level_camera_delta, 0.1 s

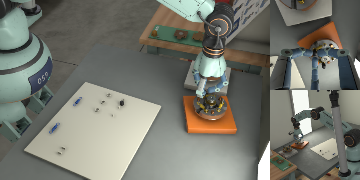R 218 637 699, 0 100 0, 48 0 -88, 16, tips 0 -16 133, 14 8 133, -13 8 132. Base. Camera 717, 0 67 74, 100 0 0

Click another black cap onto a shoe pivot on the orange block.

R499506500500500500501t500500500i501500500m499500500 B500500500
